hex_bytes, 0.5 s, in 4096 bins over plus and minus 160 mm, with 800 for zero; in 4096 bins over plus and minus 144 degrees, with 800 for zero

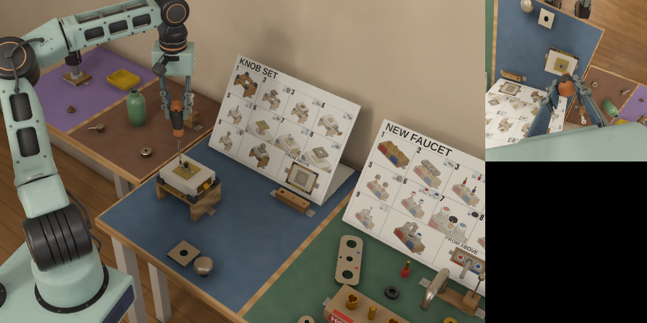R -157 858 1161, -2 100 -1, -100 -2 6, 31. Base. Camera 1963, 1 66 75, 100 -1 0

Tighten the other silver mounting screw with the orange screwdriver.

81D7B58037FC7FF475FFF800800800
